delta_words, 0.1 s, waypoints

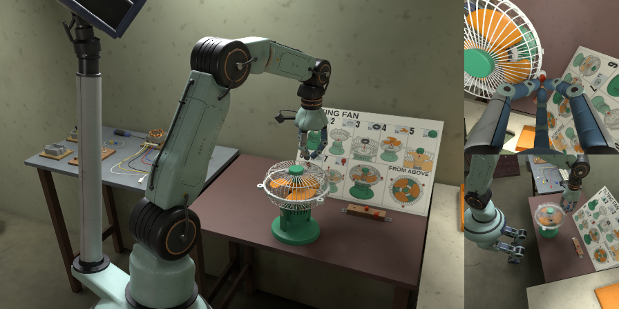R 201 584 1142, -1 100 -1, 58 2 82, 7, tips 0 -12 146, 10 7 146, -10 6 146. Base. Camera 797, -2 45 89, 100 5 0

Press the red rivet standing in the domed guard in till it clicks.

R left 1 cw 22 close 1t500500500i500500500m500500500 B500500500
